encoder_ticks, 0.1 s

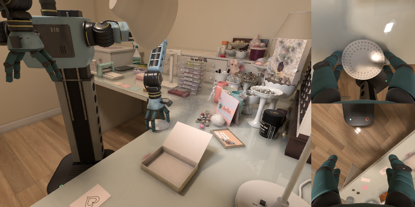R joints 102 5 -84 86 101 -98 -7, 407 63 287, 0 0 -100, 0 100 0, 112, tips 19 -66 131, 19 66 131, -19 66 131, -19 -66 131. L joints 63 108 -104 121 -117 48 -20, 274 487 10, 11 11 -99, 71 -71 0, 98, tips 18 57 131, 19 -57 132, -19 -59 131, -19 59 131. Torso joints 675. Camera 980 391 435, -91 10 -41, 11 99 1
3205,2107,1093,3032,3200,936,1965,112,19,-66,131,19,66,131,-19,66,131,-19,-66,131,2762,3271,865,3425,720,2598,1819,98,18,57,131,19,-57,132,-19,-59,131,-19,59,131,675

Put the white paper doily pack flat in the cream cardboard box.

3205,2107,1093,3031,3200,936,1965,112,19,-66,131,19,66,131,-19,66,131,-19,-66,131,2762,3271,864,3422,726,2595,1814,97,18,55,131,19,-57,130,-19,-52,131,-19,52,131,675
